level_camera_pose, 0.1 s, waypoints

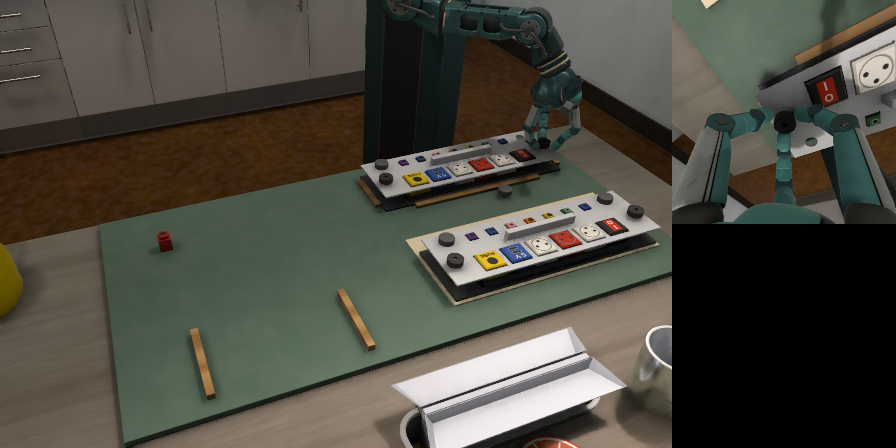R 441 641 1128, 0 100 0, -82 0 57, 29, tips 0 -23 152, 20 12 153, -20 11 152. Base. Camera 1457, 0 61 79, 100 1 0
R610660532500600500418500557029t500500500i500500500m500500500 B500500500

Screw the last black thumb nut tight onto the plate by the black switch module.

R610660532500600500418500558015t500506498i494497498m505497498 B499500500
